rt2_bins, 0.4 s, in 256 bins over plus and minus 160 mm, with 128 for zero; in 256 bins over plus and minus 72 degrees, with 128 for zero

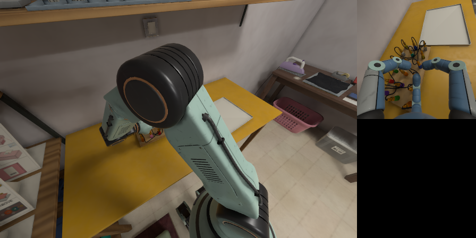R 451 24 218, 30 -80 -52, -78 11 -62, 26, tips 0 -21 133, 18 11 133, -18 11 133. Base. Head -34 49. Camera 38 166 713, 55 -37 -75, -56 -83 0

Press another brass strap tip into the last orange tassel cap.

0 120 107 132 166 121 81 208 128 128 128 128 128 128 128 128 128 128 128 128 128 128
